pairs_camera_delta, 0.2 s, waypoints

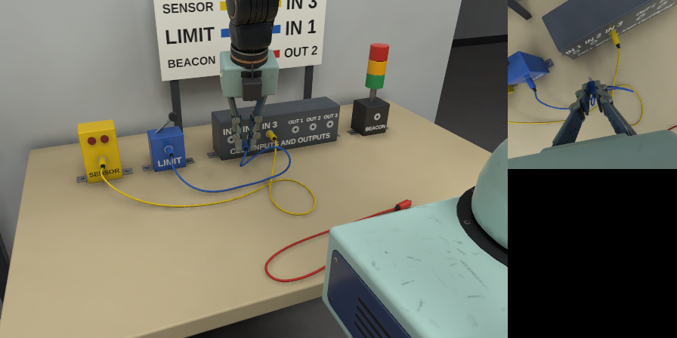R -17 -59 852, -5 72 69, 99 -7 15, 13. Base. Camera 1250, 0 -88 -48

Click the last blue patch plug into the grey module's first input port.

position x=-16 y=+2 z=+27 rotation rx=+0.0 ry=-9.4 rz=-4.6 grip=-13 | base forward=+0 left=+0 turn_left=+0.0
